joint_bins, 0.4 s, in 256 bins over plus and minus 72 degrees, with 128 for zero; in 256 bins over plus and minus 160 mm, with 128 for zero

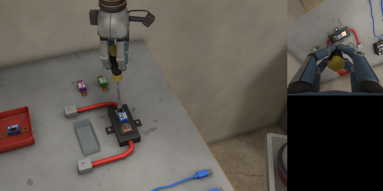R joints 2 17 88 0 74 -100, 848 -21 220, 1 1 -100, -12 99 0, 2, tips 19 -5 145, 18 13 148, -18 11 148, -18 -11 147. Torso joints 307. Base. Camera 643 572 715, 16 -69 -70, -97 -23 0

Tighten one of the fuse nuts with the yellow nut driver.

128 128 128 127 128 138 1 128 128 128 127 128 127 129 128 128 128 128 128 128 128 128 128
